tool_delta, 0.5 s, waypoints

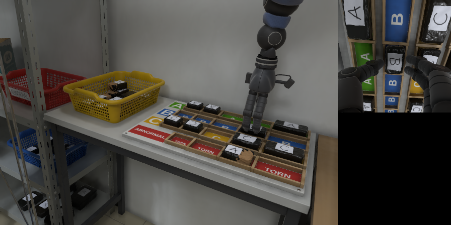R 290 344 764, 0 100 0, -48 0 -88, 50, tips 0 -37 177, 15 35 178, -15 35 178. Base. Camera 398, 2 39 92, 100 -5 0

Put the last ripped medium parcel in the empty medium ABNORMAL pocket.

R415492459504499476487t500507500i500495500m500495500 B500500500
